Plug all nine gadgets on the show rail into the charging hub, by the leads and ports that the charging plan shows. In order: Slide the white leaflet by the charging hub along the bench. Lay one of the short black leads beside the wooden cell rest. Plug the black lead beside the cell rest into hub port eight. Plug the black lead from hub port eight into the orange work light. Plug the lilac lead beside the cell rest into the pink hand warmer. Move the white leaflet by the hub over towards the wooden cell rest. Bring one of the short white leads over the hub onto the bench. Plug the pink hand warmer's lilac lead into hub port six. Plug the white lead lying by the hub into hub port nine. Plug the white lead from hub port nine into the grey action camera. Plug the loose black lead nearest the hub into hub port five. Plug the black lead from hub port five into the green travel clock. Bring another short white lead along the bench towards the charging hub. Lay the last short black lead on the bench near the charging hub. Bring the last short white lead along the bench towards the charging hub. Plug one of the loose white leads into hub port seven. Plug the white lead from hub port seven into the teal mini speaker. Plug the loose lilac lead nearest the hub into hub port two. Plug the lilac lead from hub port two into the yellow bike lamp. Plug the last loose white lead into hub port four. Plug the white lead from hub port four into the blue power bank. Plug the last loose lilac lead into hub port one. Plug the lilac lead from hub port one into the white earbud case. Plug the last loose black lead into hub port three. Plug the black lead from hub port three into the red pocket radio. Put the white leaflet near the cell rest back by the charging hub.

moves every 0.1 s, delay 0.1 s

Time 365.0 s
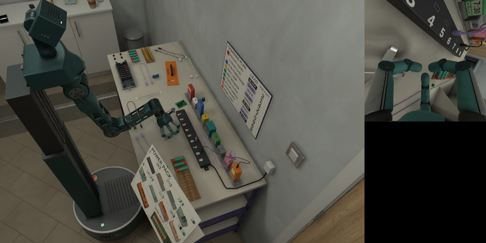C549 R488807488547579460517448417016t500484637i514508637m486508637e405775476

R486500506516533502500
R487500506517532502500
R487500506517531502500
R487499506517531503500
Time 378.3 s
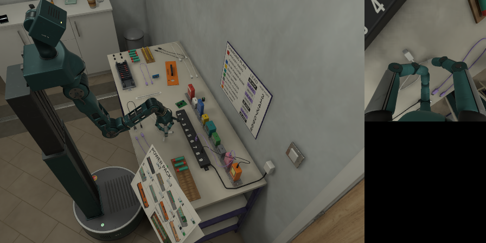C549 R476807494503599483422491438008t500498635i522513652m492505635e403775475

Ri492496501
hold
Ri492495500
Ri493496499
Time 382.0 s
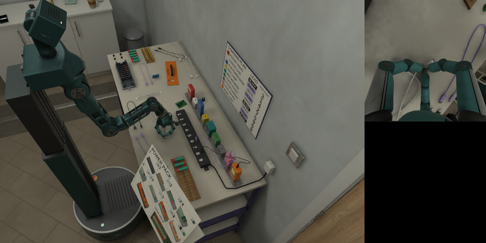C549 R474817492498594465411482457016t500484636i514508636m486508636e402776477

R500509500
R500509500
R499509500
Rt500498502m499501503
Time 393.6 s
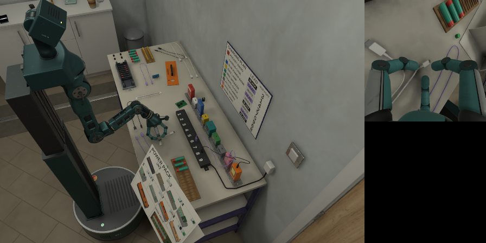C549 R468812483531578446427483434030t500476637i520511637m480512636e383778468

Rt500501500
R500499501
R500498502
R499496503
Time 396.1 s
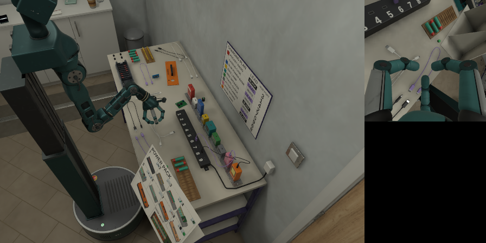C549 R465780489531578446427483434029t500478637i519511636m480511636e386757470

Re498487499
hold
hold
hold
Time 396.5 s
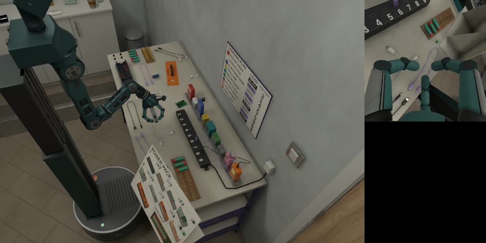C549 R465778489531578446427483434029t500478637i519511636m480511636e385751470

hold
R503503502499495503500t500502500i498499500m502499500
R507507505497488508500t500505500i496498500m504498500
R512513508496479512500i496498500
R515517510496473515500t500504500i496498500m504498500
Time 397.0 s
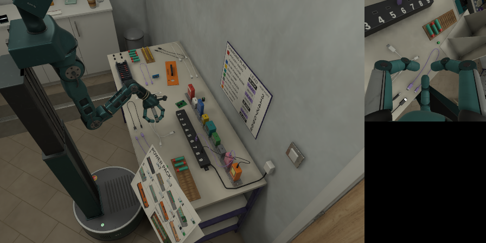C549 R466779490531579447433478429025t500480637i518510636m482511636e386751471

R515520509497470516500t500503498i495497497m505497497
R515520508498469516500t500501500i498499500m501499500
R514521507499469515500t500502498i496498498m504498498
R514521506500468514500t500506496i492495495m508495495
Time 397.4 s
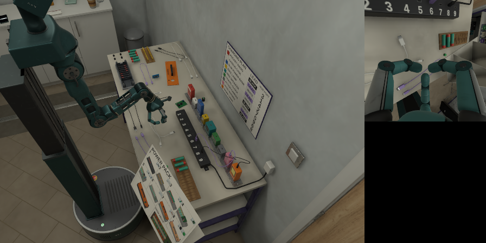C549 R473787494533583456474463411015t500484636i513508635m486508635e393751474

R513521505501467514500t500500501i501501501m500500501
R512520504502467513500t500498502
R510519503503468512500m495503504
R509519502505468512500
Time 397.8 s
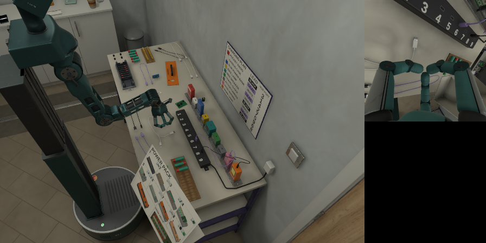C549 R478796496533590472524463410011t500485636i512507635m489507635e402749475

R507517500507468512500
R505516500508469511500
R503512499507473509500
R501509499506477507500
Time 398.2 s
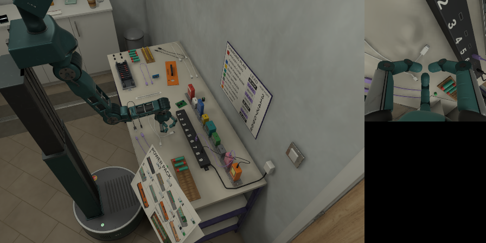C549 R480804497525597494567478429016t500484636i514508636m486508636e413746475

R500506500505483505500
R500504500504489504500
R500501500502494503500
R500500499501497502500
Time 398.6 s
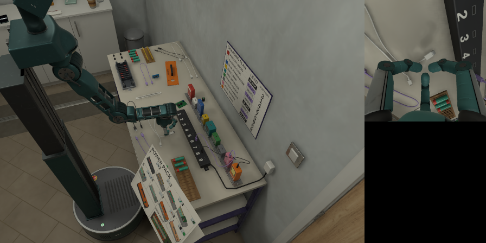C549 R480807498517598507584489447016t500484636i514508636m486508636e420743474

R500500500
hold
hold
R503514501500502500500
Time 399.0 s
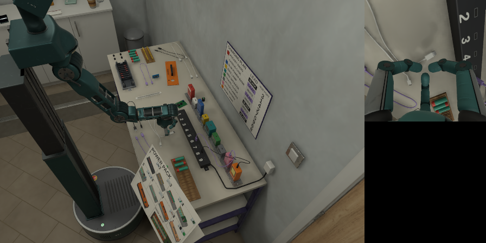C549 R480807497515598509586491449016t500484636i514508636m486508636e422742474

R506527503500503500500
R505528502500503500500
R503520501
R500513500
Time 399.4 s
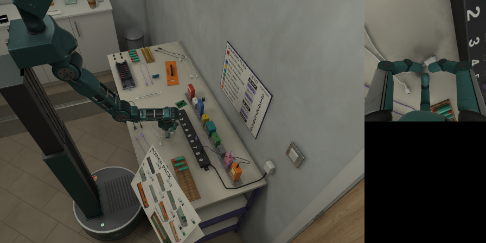C549 R482815498515599508584491447016t500484636i514508636m486508636e425740475

R499509500
R500508500
R499510499
R498510499i501501503
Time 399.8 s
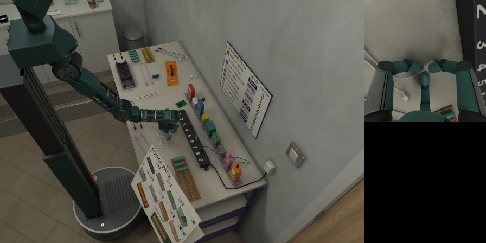C549 R483819498516598509584491446015t500484636i513508634m486508636e427739475

Ri502501505
Ri502501506
Ri503502507
Rt500502501i502501506m501499501
Rt500504501i499500505m503498501
R497509498t500504501i499500504
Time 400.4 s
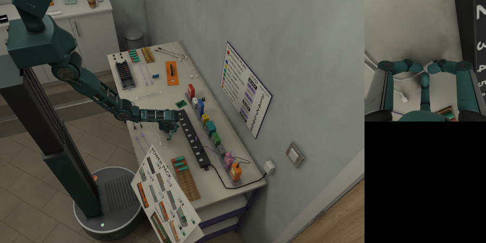C549 R483820499517598509584491446014t500484636i512507632m487508636e427739475

Rt500499500m504498500
Rt500499500m500500501
Ri499500504
Rm499500500
R497509499
Ri500500505
Ri504502505
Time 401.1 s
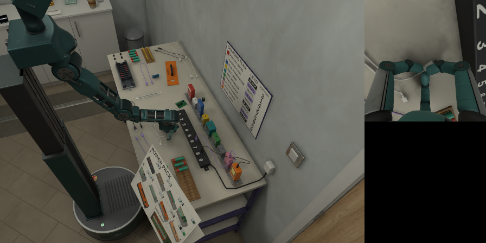C549 R483820498516598509584491446008t500486636i509505632m489506636e427739475

Rt500506497i497498500m507496495
Rt500512492i490494494m515491488
Rt500516489i484491489m520488482
Ri488493492
R499505500i487493492
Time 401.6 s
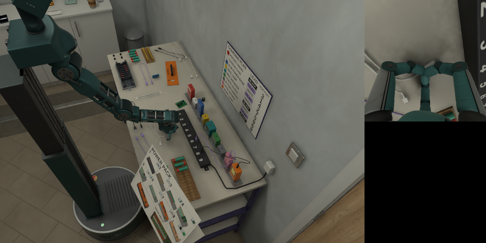C549 R482820498516598509584491446001t500490633i506504628m492505633e427739475

R499499500t500513491m518489484
R499493500
R499486500t500513490i486492491m519489483
R499482500t500511492i489494493m516491486
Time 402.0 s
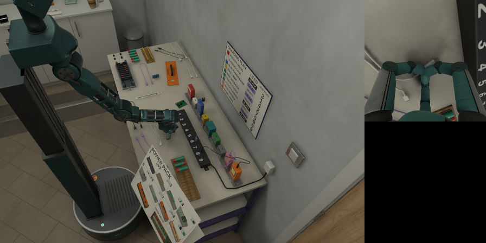C549 R482819498515598508584491446000t500491634i506503631m492505635e426740475

R499478500t500510493i490494494m515492488
R499476500
R500480500
R501488500t500512491i488493491m517490485
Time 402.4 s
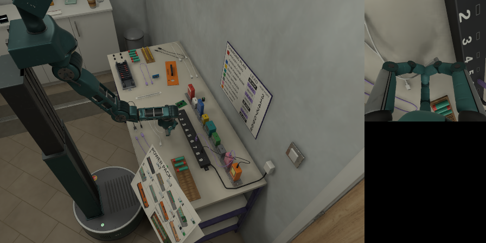C549 R482809498516598508584491446000t500491635i506503632m492504636e423741475

R501495500
R501497500t500511492i489494492m516491487
hold
hold
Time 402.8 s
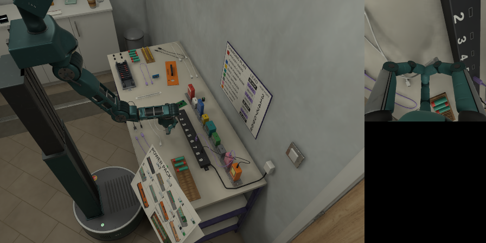C549 R482807498515598508584491446000t500491636i506503633m492504636e423741475

Rt500512491
hold
Ri492496500
Ri505503506
Ri506503507m516491485
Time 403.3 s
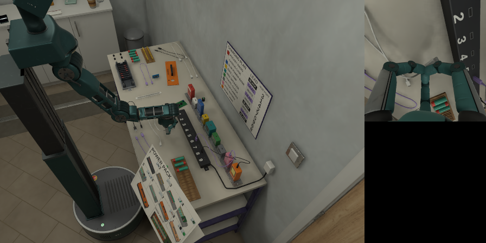C549 R482807498515598508584491446000t500491636i506503634m492504637e423741475

Ri509505508
Ri511506508
Ri512507508
Ri512507507
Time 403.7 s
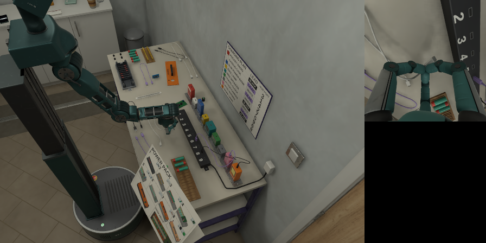C549 R482807498515598508584491446003t500491637i511506639m493504637e423741475

Ri507504505
hold
Ri497498503
Ri497498503
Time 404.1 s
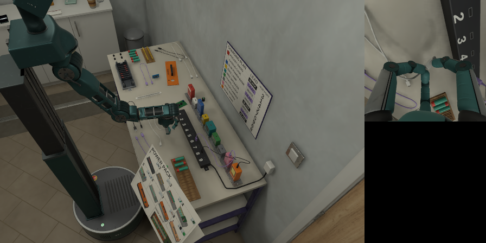C549 R482807498515598508584491446012t500491637i522513647m493504637e423741475

Ri493496502
Ri493496502
Ri492496501
Ri492496501
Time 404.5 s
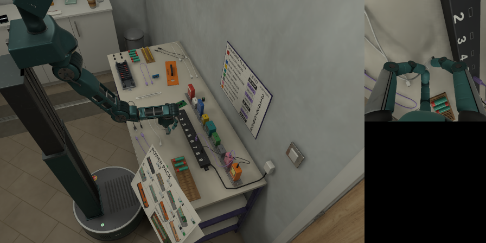C549 R482807498515598508584491446009t500491636i519511651m493504637e423741475

Ri492496501
Ri492496500
Ri492496500
Ri490494498
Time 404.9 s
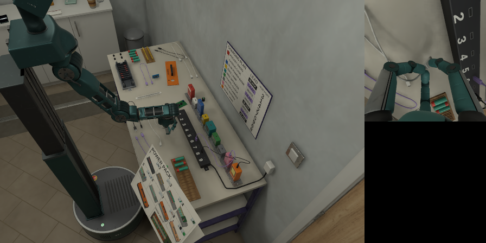C549 R482807498515598508584491446006t500491636i515508654m493504637e423741475

Ri488493495
Ri486492492
hold
hold
